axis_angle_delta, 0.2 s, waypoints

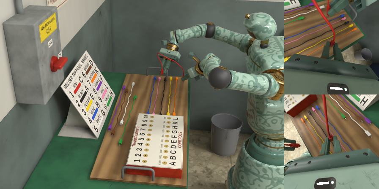R 636 -70 141, 30 60 -74, 90 -43 1, 14. L 515 4 139, 57 -47 -67, -66 -75 -3, 14. Base. Camera 548 1768 993, 10 -87 -48, -99 -12 1

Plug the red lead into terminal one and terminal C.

right position: 0.6 0.8 0.0; rotation: 0.93 -0.27 -0.24 4.1; gripper: 0.0
left position: -0.1 -0.9 0.1; rotation: -0.80 -0.40 0.44 4.6; gripper: 0.0
base: 0.0 0.0 0.0
